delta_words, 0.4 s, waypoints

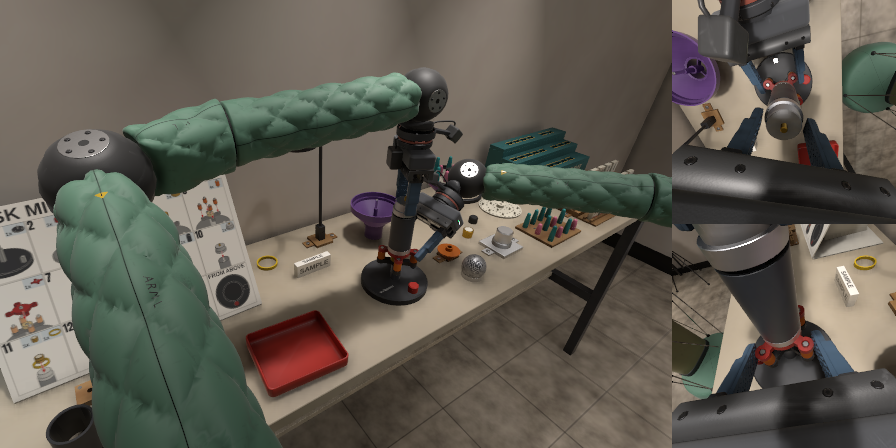R 173 496 700, -66 57 -49, -60 0 80, 66. L 152 377 685, 0 100 0, 15 0 -99, 52. Camera 587, 2 54 84, 100 -4 0

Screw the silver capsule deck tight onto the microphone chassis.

R down 1 near 1 tipaway 0 close 10 L right 1 ccw 53
